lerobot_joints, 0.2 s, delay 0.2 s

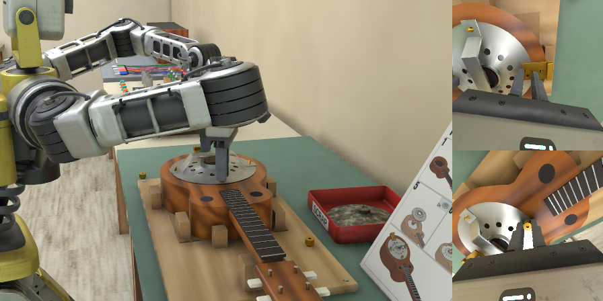R joints 113 49 -105 120 -76 85 108, 370 -177 92, 0 0 -100, -64 -77 0, 16. L joints 107 11 -99 91 -74 85 44, 416 -16 97, 0 0 -100, 55 83 0, 16. Torso joints 348. Base. Camera -145 -1092 485, 47 82 -31, 87 -50 0
{"right_j1.pos": 113.1, "right_j2.pos": 49.5, "right_j3.pos": -105.0, "right_j4.pos": 119.7, "right_j5.pos": -75.6, "right_j6.pos": 85.2, "right_j7.pos": 107.5, "right_grip.pos": 15, "left_j1.pos": 106.8, "left_j2.pos": 11.3, "left_j3.pos": -98.6, "left_j4.pos": 90.7, "left_j5.pos": -73.6, "left_j6.pos": 84.7, "left_j7.pos": 43.9, "left_grip.pos": 15, "t1.pos": 347.5, "forward.pos": 0.0, "left.pos": 0.0, "turn_left.pos": 0.0}

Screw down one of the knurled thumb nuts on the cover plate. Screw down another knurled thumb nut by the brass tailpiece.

{"right_j1.pos": 115.2, "right_j2.pos": 49.1, "right_j3.pos": -107.5, "right_j4.pos": 119.7, "right_j5.pos": -74.7, "right_j6.pos": 83.7, "right_j7.pos": 135.0, "right_grip.pos": 24, "left_j1.pos": 104.8, "left_j2.pos": 11.6, "left_j3.pos": -96.2, "left_j4.pos": 90.4, "left_j5.pos": -75.2, "left_j6.pos": 86.8, "left_j7.pos": 16.0, "left_grip.pos": 24, "t1.pos": 347.1, "forward.pos": -0.2, "left.pos": 0.0, "turn_left.pos": 0.0}
